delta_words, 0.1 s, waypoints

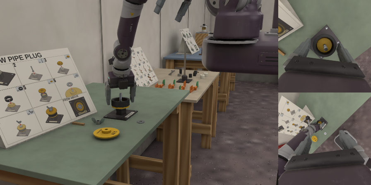R 111 -1 1188, -41 90 14, 82 30 49, 94. L -81 331 1171, -8 94 32, 96 -2 29, 88. Base. Camera 395, 0 25 97, 100 1 0

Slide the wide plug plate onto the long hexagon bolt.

R tipaway 0 L up 17 tipaway 0 B500500500
